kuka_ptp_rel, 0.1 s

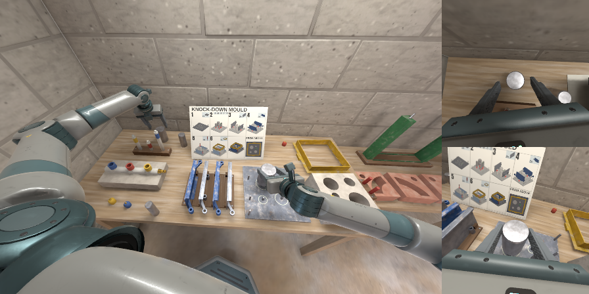R joints 57 37 -89 131 6 -71 -108, 573 -27 919, 71 40 -58, 48 -88 0, 70. L joints 56 68 -56 81 64 -75 -139, 654 644 927, 30 17 -94, 49 -87 -1, 83. Torso joints 755. Base. Head 21 46. Camera 131 31 1481, 65 25 -72, 36 -93 0

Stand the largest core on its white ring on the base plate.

R: PTP_REL {A1 -0.23, A2 0.01, A3 -0.05, A4 -0.11, A5 -0.62, A6 0.19, A7 0.07}
R: GRIP(59.4)
